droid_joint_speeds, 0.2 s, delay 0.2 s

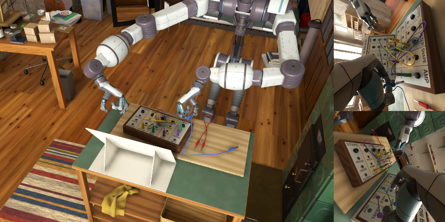R joints 88 40 -84 32 134 -77 -134, 880 -453 1005, 48 14 -87, -27 96 0, 35, tips 23 20 140, 23 96 142, 9 54 93. L joints 84 21 -95 100 22 -71 31, 722 -84 976, 46 41 -79, -65 76 1, 0, tips 25 -43 133, 28 -69 136, 9 -55 79. Torso joints 554. Base. Camera 1869 211 2044, -71 -26 -66, -38 92 4

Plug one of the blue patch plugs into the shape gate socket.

[0.01, 0.00, 0.00, 0.00, 0.00, 0.00, 0.00, 0.70, 0.000, 0.000, 0.000, 0.000, 0.000, 0.000, 0.000, 0.000, 0.000, -0.19, -0.57, -0.04, -0.64, -0.48, -0.50, -0.07, 1.00, 0.000, 0.000, 0.000, 0.000, 0.000, 0.000, 0.000, 0.000, 0.000, -0.003, 0.000, 0.000, 0.00]
